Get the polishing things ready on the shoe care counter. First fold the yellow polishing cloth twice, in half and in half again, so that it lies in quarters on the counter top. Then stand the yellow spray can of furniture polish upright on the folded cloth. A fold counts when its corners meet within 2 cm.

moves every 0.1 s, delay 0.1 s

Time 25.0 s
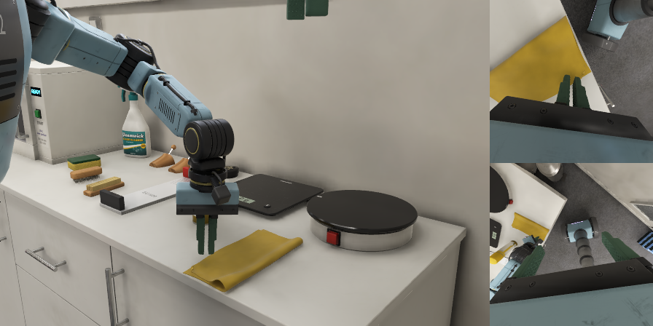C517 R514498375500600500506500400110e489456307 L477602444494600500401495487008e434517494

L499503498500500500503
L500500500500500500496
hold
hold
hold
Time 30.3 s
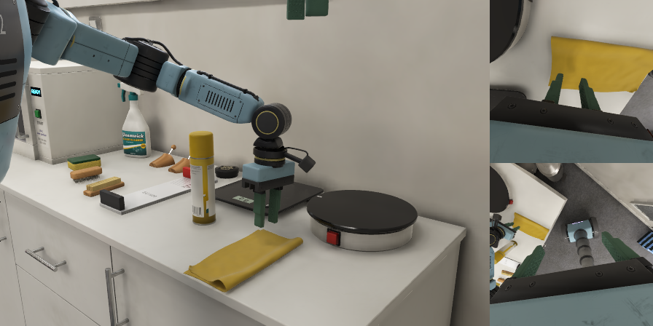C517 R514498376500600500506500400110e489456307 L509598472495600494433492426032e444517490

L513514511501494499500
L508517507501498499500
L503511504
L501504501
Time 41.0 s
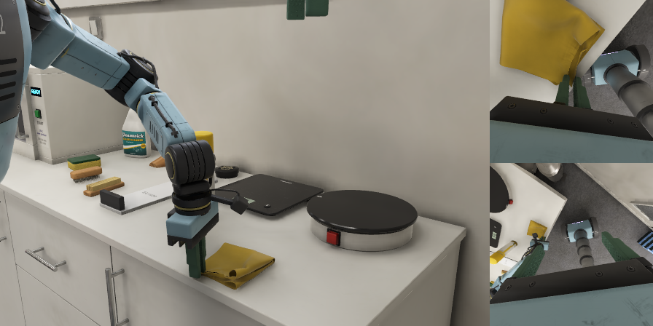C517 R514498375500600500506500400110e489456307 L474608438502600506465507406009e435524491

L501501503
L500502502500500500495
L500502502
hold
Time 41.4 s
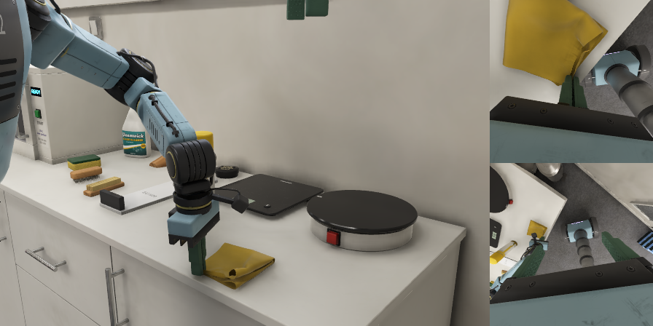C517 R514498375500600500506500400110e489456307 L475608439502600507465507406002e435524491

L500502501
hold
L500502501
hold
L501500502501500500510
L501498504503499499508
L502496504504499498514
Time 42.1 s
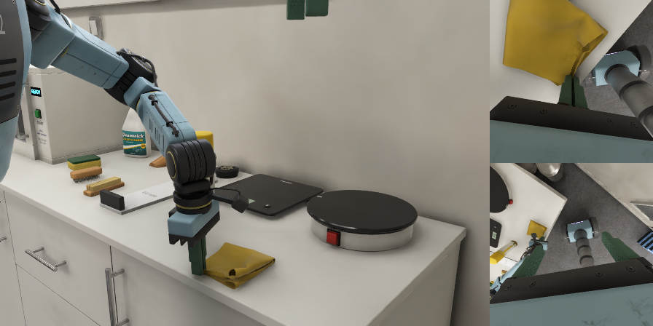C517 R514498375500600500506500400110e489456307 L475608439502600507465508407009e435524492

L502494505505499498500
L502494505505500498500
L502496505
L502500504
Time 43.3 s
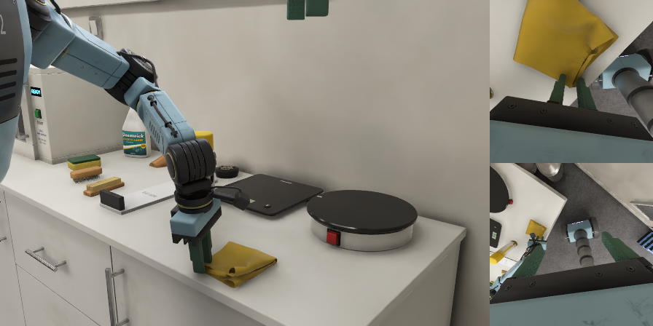C517 R515498375500600500506500400110e489456307 L476608443505599515467516407023e435524492

L500479500
L500480501
hold
L500498500
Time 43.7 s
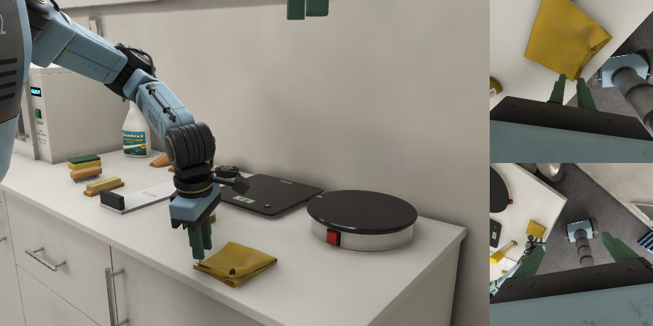C517 R515498375500600500506500400110e489456307 L476600443505599515467516407023e434520493

hold
hold
L499502499497502501500
L498505498493505504500
L496508498490507506500
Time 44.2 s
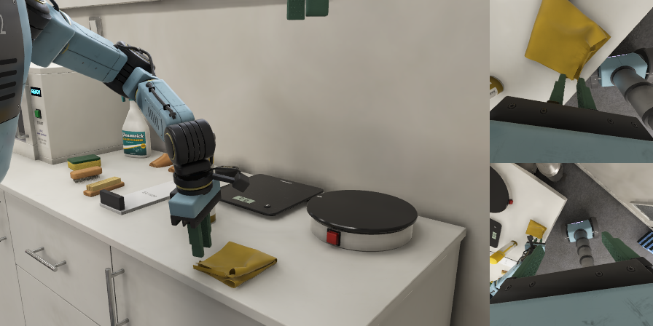C517 R515498375500600500506500400110e489456307 L476600443505599513465514407023e434520493

L496510497488507505500
L497511497489507505500
L498511498491506504500
L499509498494504503500
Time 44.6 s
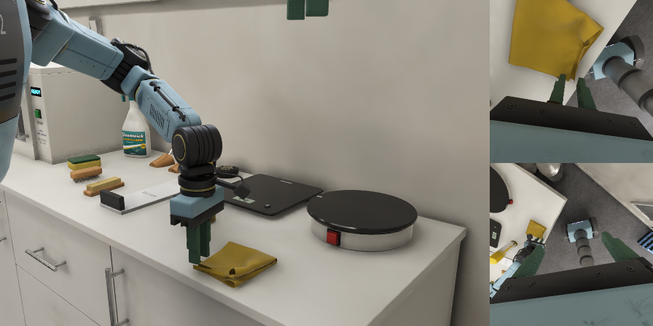C517 R514498376500600500506500400110e489456307 L475604442497600497455496411023e431518495

L499505500
L499502500499500500500
L499502500
L500502501
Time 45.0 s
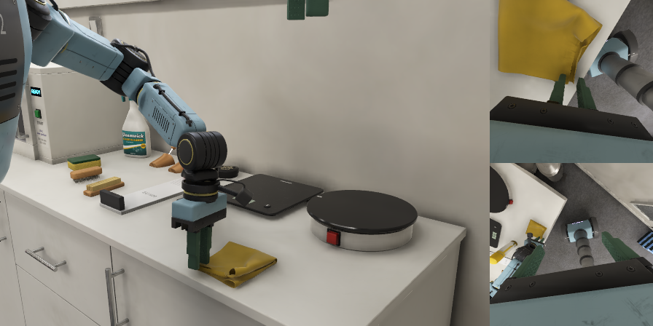C517 R515498375500600500506500400110e489456307 L474606442495599491452490413023e431519495

L501502502
L502502502500500500493
L502501502
L502500502500500500494
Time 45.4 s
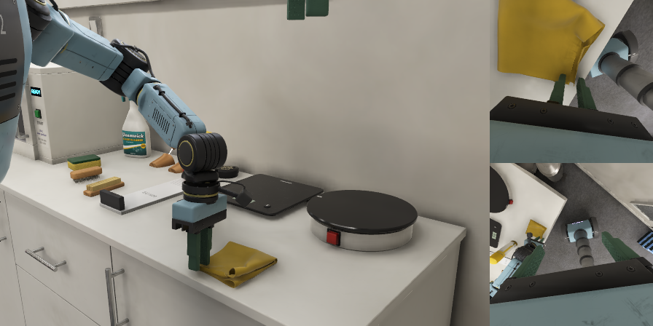C517 R515498375500600500506500400110e489456307 L475607442495599491452490413017e431519494

L502500503
L501501503500500500497
L500502501
L500503500500500500503
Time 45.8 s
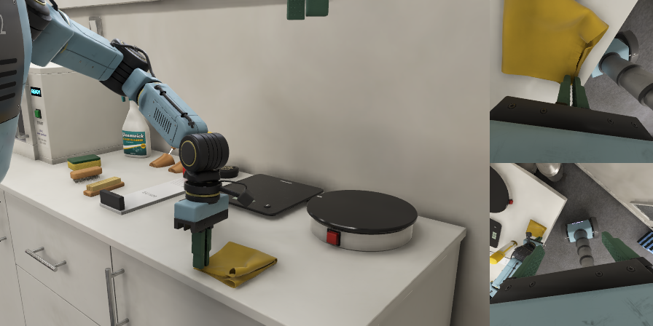C517 R515498375500600500506500400110e489456307 L475608443495599491452489413006e431519495

hold
L500502500502500499500
L500503500506500496500
L499502500509500495500
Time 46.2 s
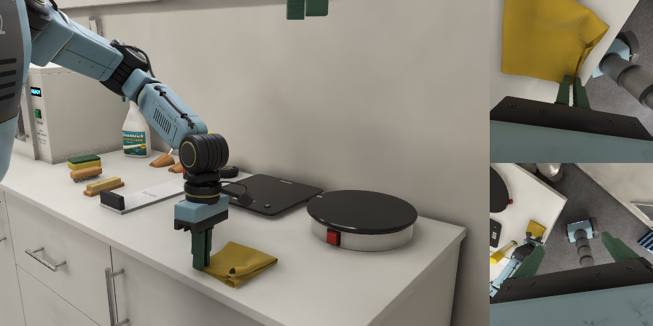C517 R514498375500600500506500400110e489456307 L476608443495600492452491413008e431519494

L499502500510500495500
L500502500508500496500
L500502500504500498500
hold
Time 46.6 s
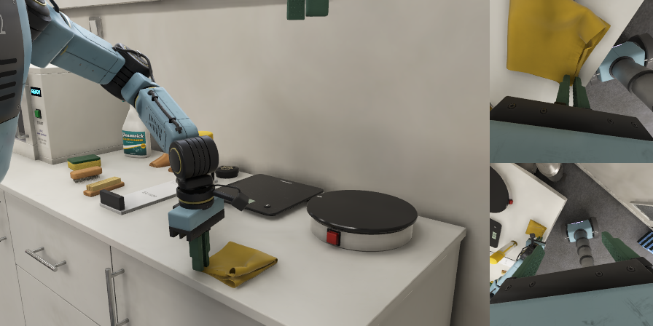C517 R515498375500600500506500400110e489456307 L476608443503600505452506412008e432521493

hold
L499496500
L499489500500500500512
L501480500
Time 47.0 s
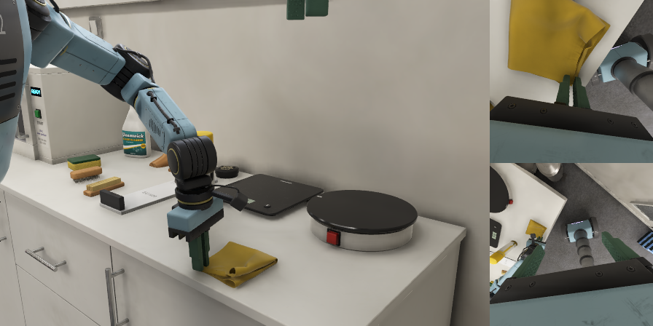C517 R515498375500600500506500400110e489456307 L475608443503600506452507412009e432521493

L501475500
L500483500
hold
hold
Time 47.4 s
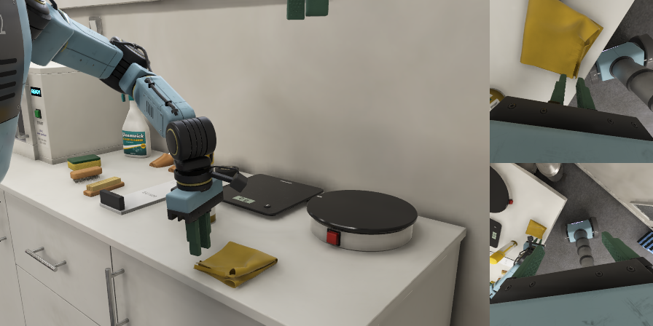C517 R514498375500600500506500400110e489456307 L475599443503600506452507412020e431518495

hold
L500500500
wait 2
L500502498500498500497
L499506494500493500500
L499510492500492500500
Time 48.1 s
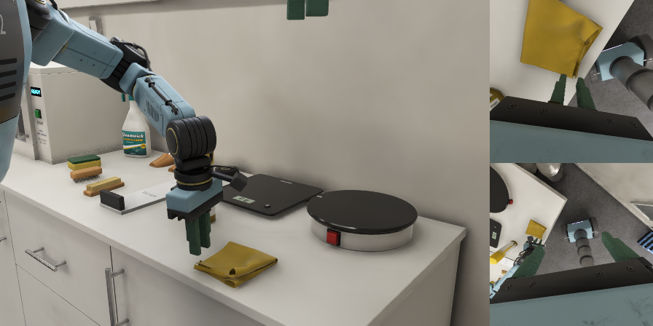C517 R514498376500600500506500400110e489456307 L475599443503600506453507412020e431518495

L500512494
L500513497
L500513500
L499510500
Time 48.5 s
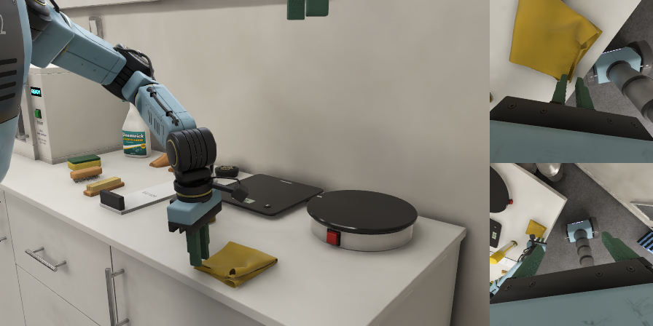C517 R515498375500600500506500400110e489456307 L475604440503600506460507409017e433522493

L499505500
L500502500
L500502500
L500502500500500500497
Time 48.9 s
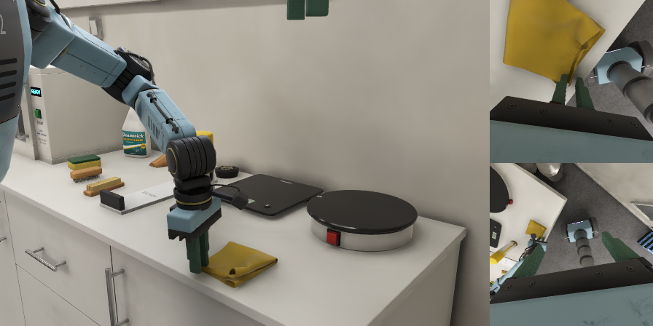C517 R515498375500600500506500400110e489456307 L475607441503600506460507409017e433523492

L501502502
L501501503500500500495
L501501503
L501501503500500500497
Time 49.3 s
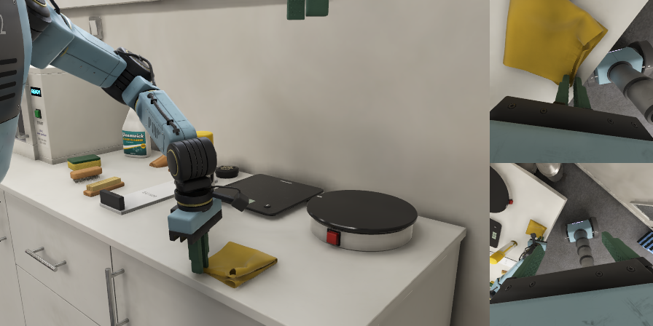C517 R515498375500600500506500400110e489456307 L475608441503600506460507409010e433523492

L501501503
L501502502500500500495
L501502501
L501501501
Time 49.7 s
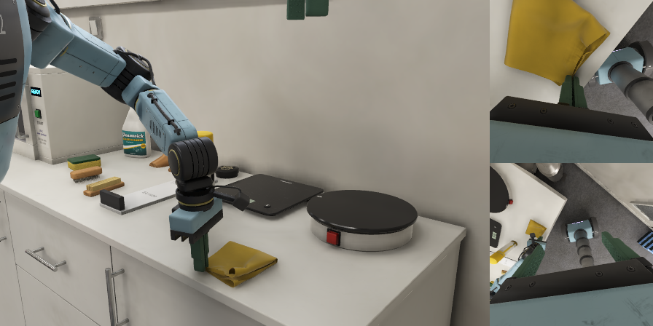C517 R514498375500600500506500400110e489456307 L476608442503600506460507409002e433523493

hold
hold
hold
L499499498500500500510
L499497497500500500512
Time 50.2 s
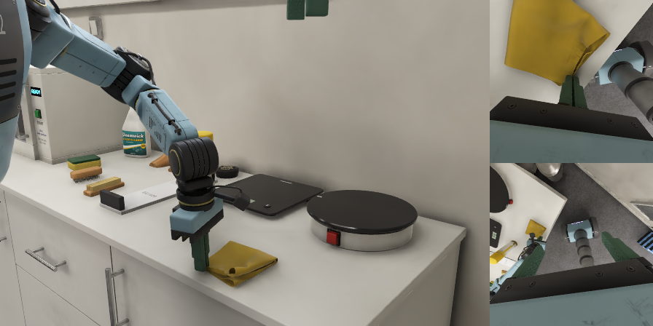C517 R514498375500600500506500400110e489456307 L476608442503600506460507409002e433523493

L499493497
L500488498500500500512
L500481500
L501476501
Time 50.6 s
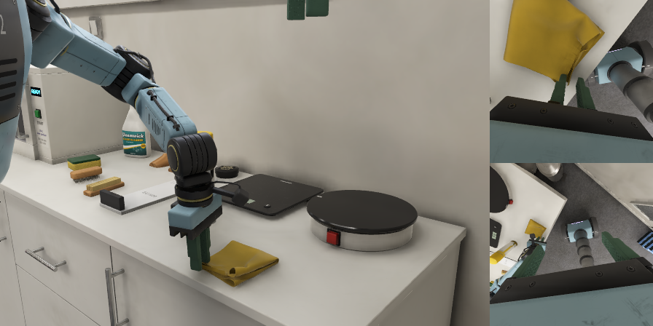C517 R515498375500600500506500400110e489456307 L476605441503600506460507409026e433522493

L500484502
L500495501
L500500500
hold
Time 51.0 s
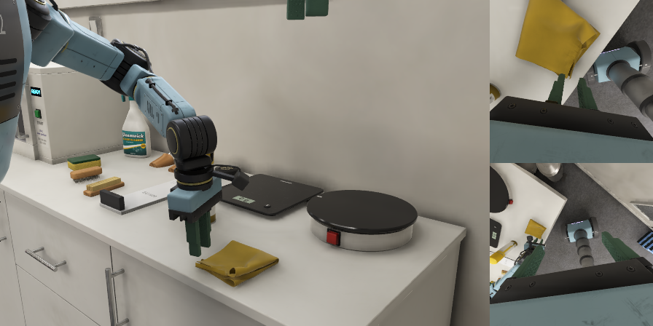C517 R514498375500600500506500400110e489456307 L476599442503600506459507409026e432519494

L500501500500500500493
L501505501495501503500
L502509502490502505500
L502512502490502504500
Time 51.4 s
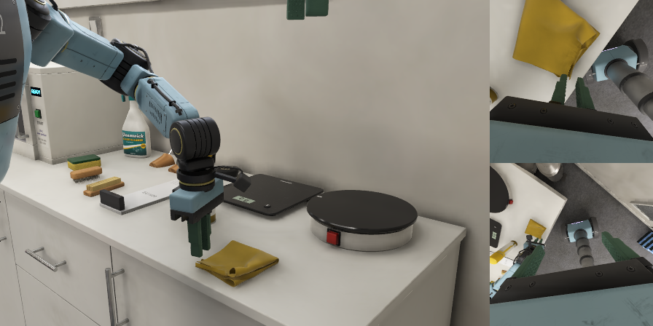C517 R514498375500600500506500400110e489456307 L476600442500600501458501409019e432519494

L500514501492502503500
L500514500495501502500
L500513500
L499509500
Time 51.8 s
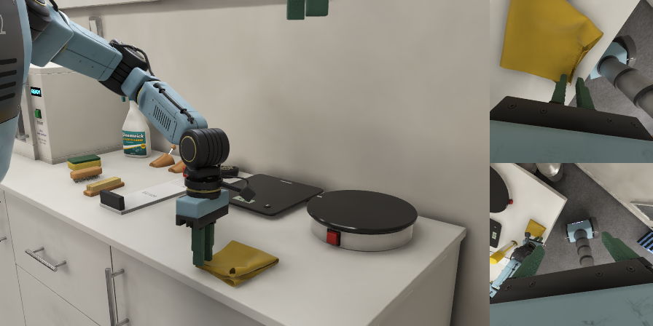C517 R514498375500600500506500400110e489456307 L476606442496599491457490410019e430519495

L500505500
L500502500
hold
hold
L500501500500500501482
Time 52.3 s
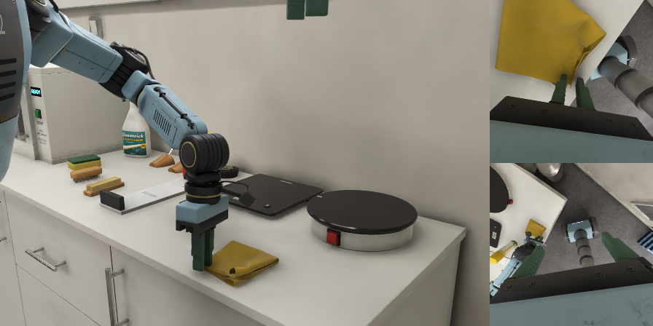C517 R514498375500600500506500400110e489456307 L476608442496600491457490410019e431520494

hold
hold
hold
hold
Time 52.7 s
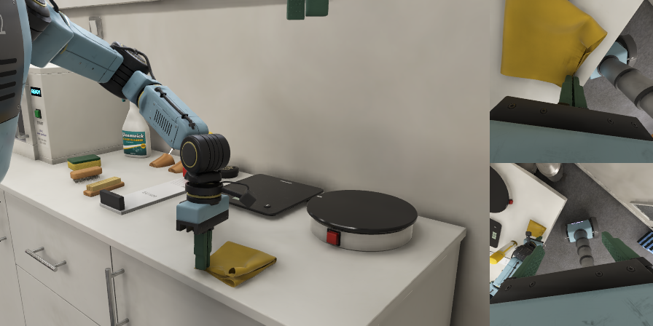C517 R514498375500600500506500400110e489456307 L476608442495599491457490410002e431520494

L501497501
L501493502
L501490503
L501490504
L501494506
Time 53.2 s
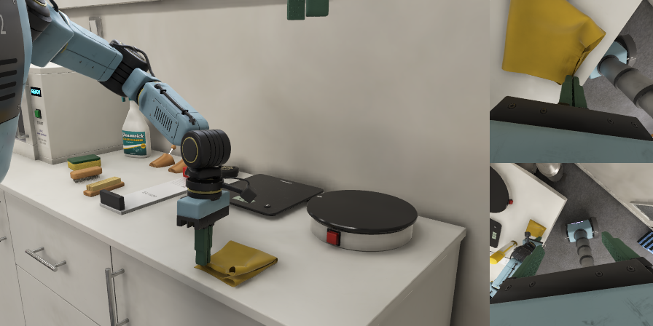C517 R515498375500600500506500400110e489456307 L476605443495599491457490410001e430519495

L501499507
L501504505
L499508501
L499509498
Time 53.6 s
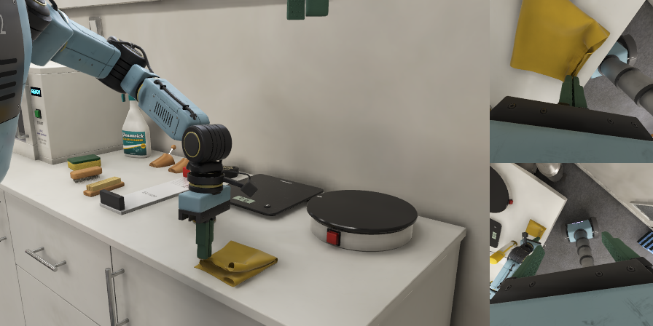C517 R515498376500600500506500400110e489456307 L477604445495599491457490410001e429518495

L499507498
L499504498
hold
hold
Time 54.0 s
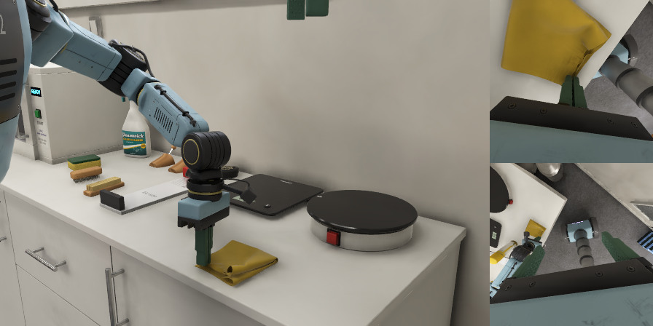C517 R515498375500600500506500400110e489456307 L476607445495599491457490410001e430519495

hold
L500499499500500500510
L499497498500500500512
L499494498
L500489499500500499517
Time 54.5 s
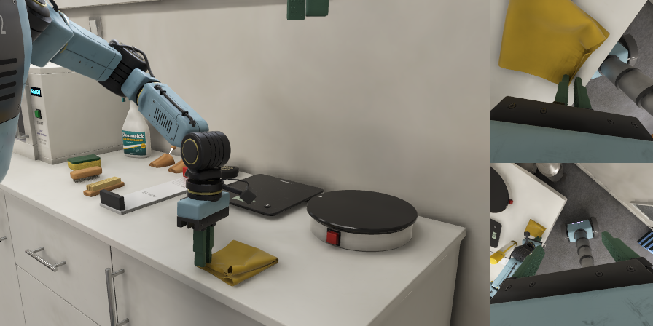C517 R515498376500600500506500400110e489456307 L476607444495599491457490410013e430519495

L501481500
L501476501
L500484500
L500495500
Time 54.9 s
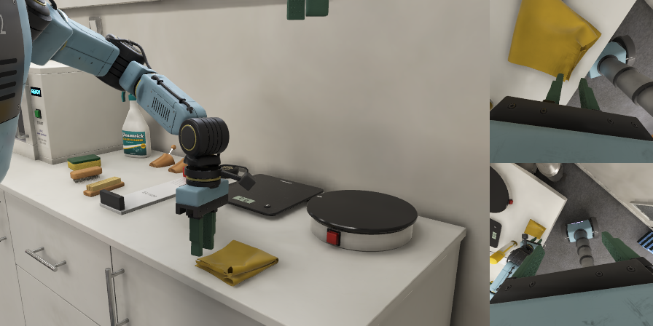C517 R515498375500600500506500400110e489456307 L476599444496600491457490410030e428516496

hold
hold
L494497508499498497504
L488494516499497494512
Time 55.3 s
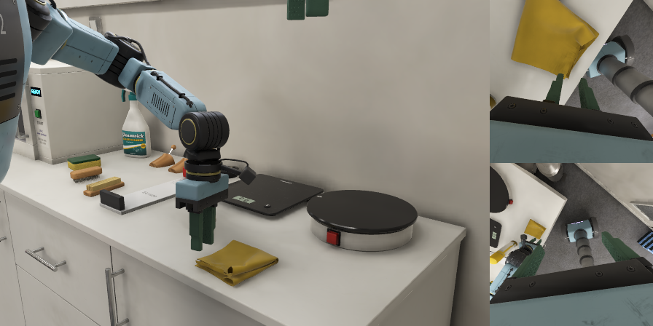C517 R515498376500600500506500400110e489456307 L476598444496600491457490410030e428515496

L482491525499495490500
L478489531498493486509
L476487534498493485500
L475486535498493485509
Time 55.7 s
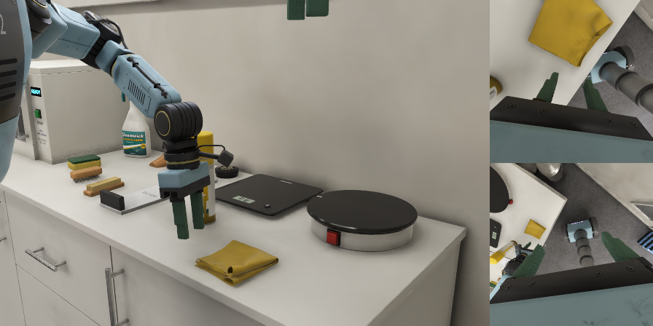C517 R515498376500600500506500400110e489456307 L469594454512599490463495407051e413502501

L475486535498493485500e457454494
L475486535498493485508
L476486535498493485500
L475485536499494485509
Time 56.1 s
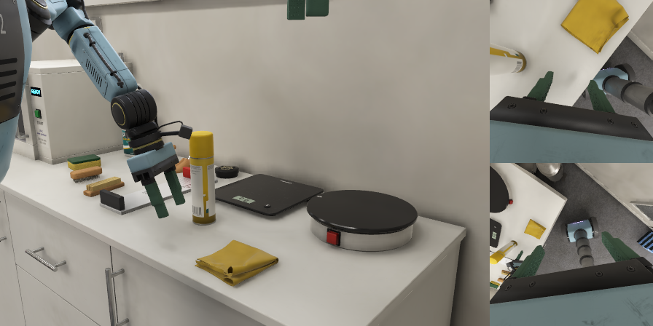C517 R515498375500600500506500400110e489456307 L458588470535593490472500404068e394482498

L476485536499493485500
L477486534498493485509
L481488532498493485500
L487489530498493485507
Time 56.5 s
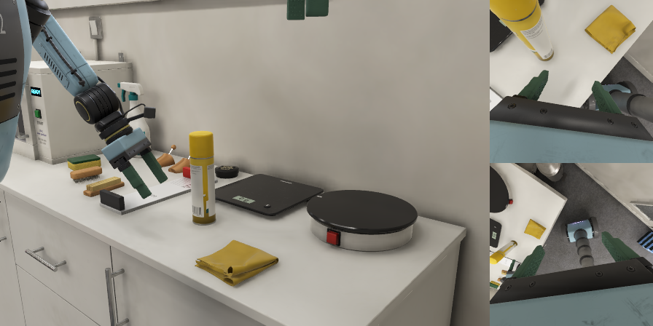C517 R514498375500600500506500400110e489456307 L447582485556582493483503401086e374475489

L496492524498493485500
L504495519499493486507
L510497514499493486500
L513498511498493485506
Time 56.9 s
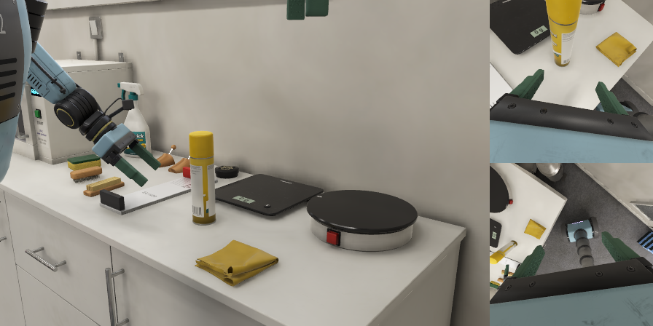C517 R514498375500600500506500400110e489456307 L444578496574567498495503400100e360482482

L517499508498493485500
L519500506499493486504
L517500504499494489500
L513500503499496492500
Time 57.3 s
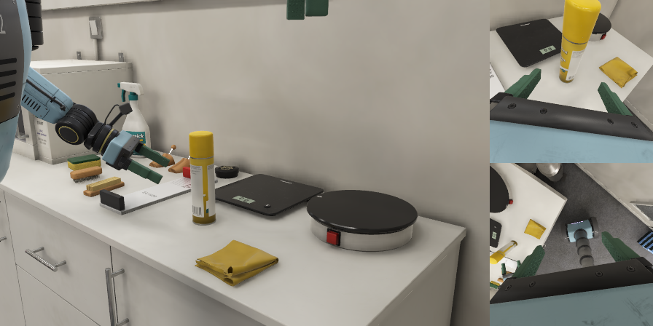C517 R514498376500600500506500400110e489456307 L451578500587549506506501400110e353499477

L507501502500498496500
L502501500
hold
hold
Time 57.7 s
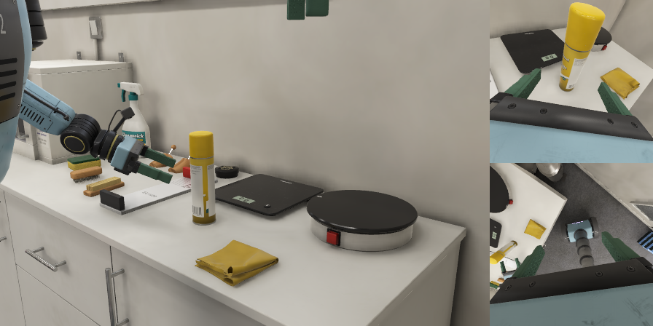C517 R515498376500600500506500400110e489456307 L455578500590543509510500400110e352506475

L509500501500500500496
L518502502500500500489
L526503502
L530503503500500500493
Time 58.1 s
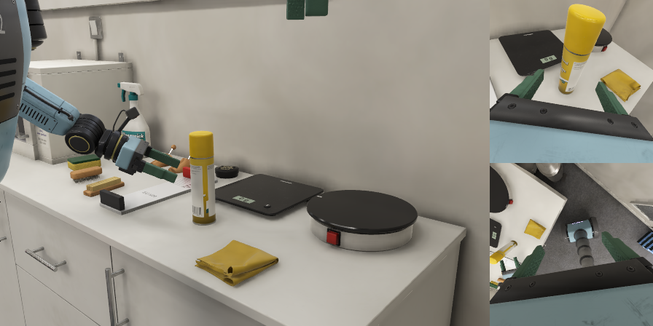C517 R514498375500600500506500400110e489456307 L459578501590542509510500400099e354508476

L532503503
L531503503500500500496
L526503502
L520502502
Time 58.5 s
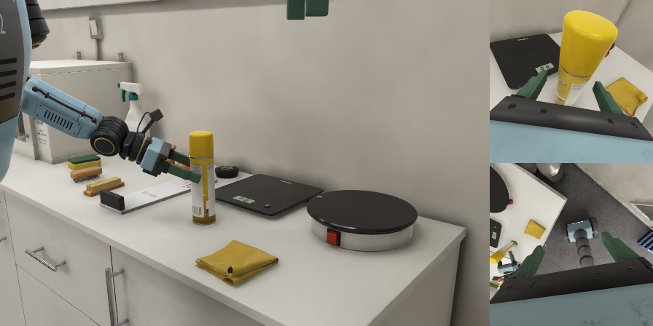C517 R514498376500600500506500400110e489456307 L472580502590542508509500400088e362515481

L511501501
L503500500
hold
L499500500500500500460
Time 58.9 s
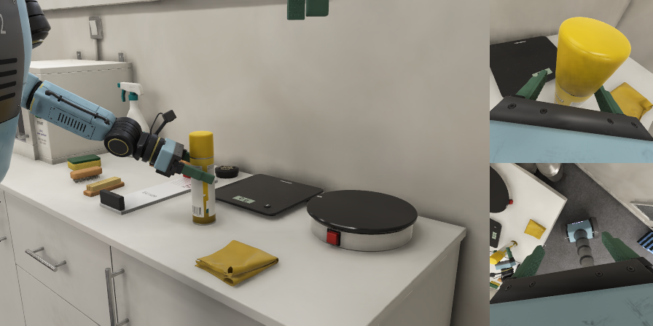C517 R515498375500600500506500400110e489456307 L478580503590542508509500400088e366518483

L500500500500500500460
L500500500500500500460
L500500500500500500460
L499500500500500500460
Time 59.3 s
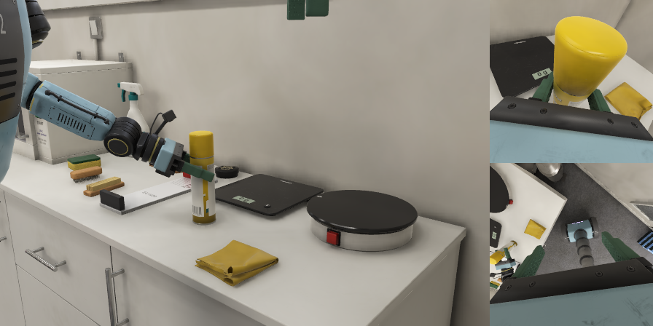C517 R515498375500600500506500400110e489456307 L478580502590542508509500400057e366518483

L500500500500500500490
L500500500500500500490
L500500500500500500490
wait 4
L500493499
L500485498
L502476497
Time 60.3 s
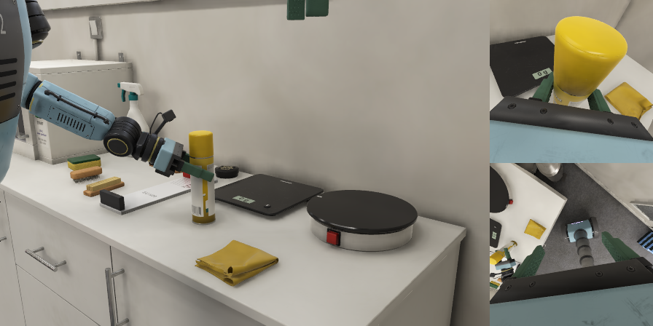C517 R515498376500600500506500400110e489456307 L477580502590543508509500400056e366517483

L502471497
L501475497
L501482498
L501490499
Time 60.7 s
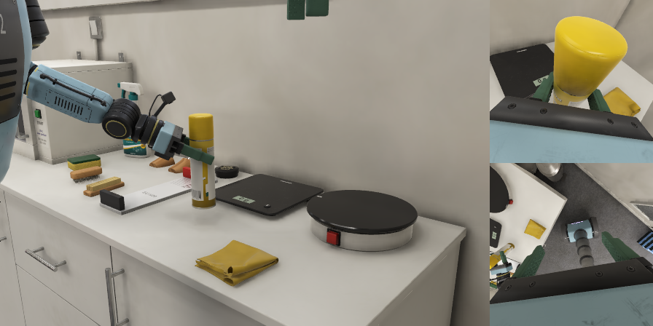C517 R515498375500600500506500400110e489456307 L478569501590543508509500400056e364510484

hold
hold
hold
L503499488500502500500
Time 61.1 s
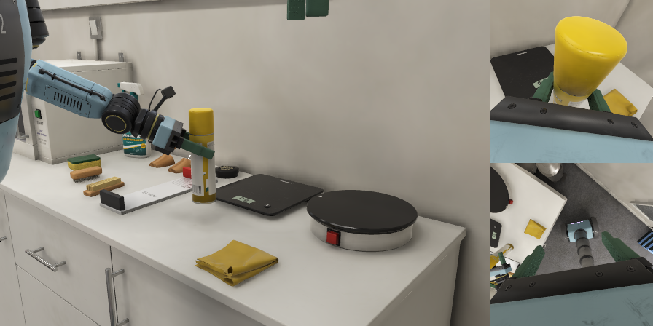C517 R515498376500600500506500400110e489456307 L478567501590542508509500400056e363509484

L508499475500505500500
L513498461500508500500
L515498452500510500500
L516498448500511500500
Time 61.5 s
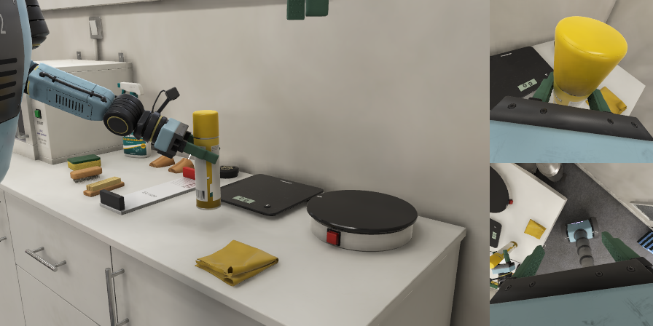C517 R515498376500600500506500400110e489456307 L483566488591542500500500400056e364511484

L515498450500511500500
L511498464500508500500
L506499479500505500500
L504500486500503500500
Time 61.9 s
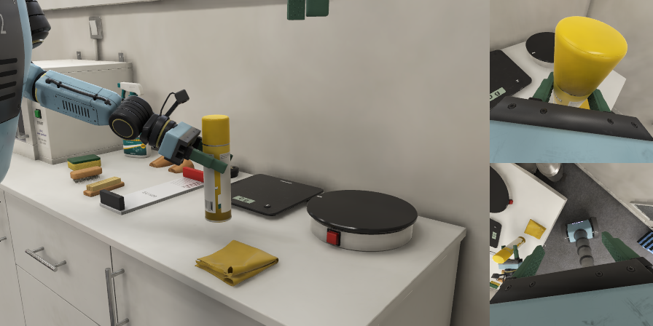C517 R515498376500600500506500400110e489456307 L489566470590542488487500401056e369517486

L504499487500503500500e509497506
L504499487e514485513
L504499487500503500500e518482514
L504500486500503500500e519484513
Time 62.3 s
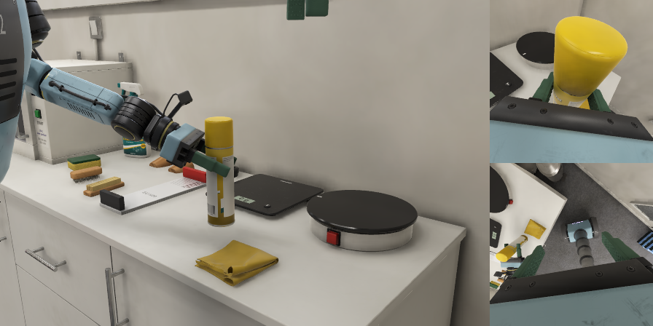C517 R515498376500600500506500400110e489456307 L490566465589542485483500401056e373515489

L503501485500503501500e521483513
L504503482500504500500e528481515
L506504480499505500500e537480515
L507505478499506500500e538483513
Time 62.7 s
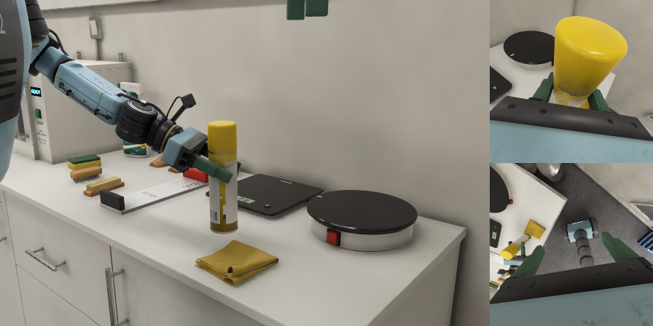C517 R514498375500600500506500400110e489456307 L492567457588543480478501403056e383507495

L507508480500505500500e540487510
L505515483
L504520486
L503521491
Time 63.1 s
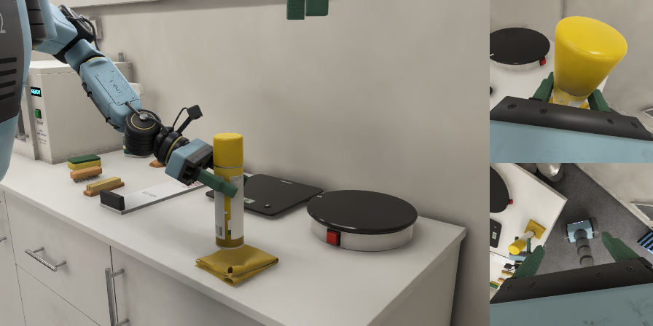C517 R514498376500600500506500400110e489456307 L495572449587542475472500404056e401501500

L501517494
L500508498
L499502500
hold
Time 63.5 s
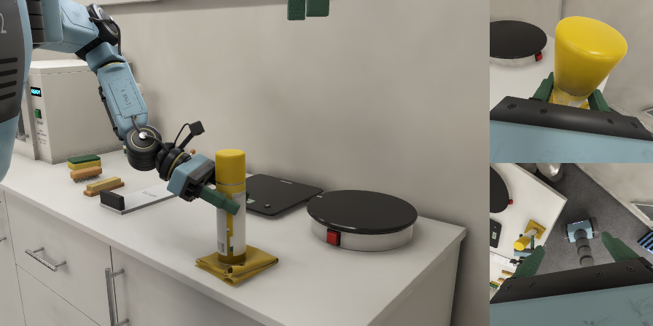C517 R515498376500600500506500400110e489456307 L496578447587542475473500404056e415501501

L500499500
L500500500
L500502500
L500505500
L500505500e503503499
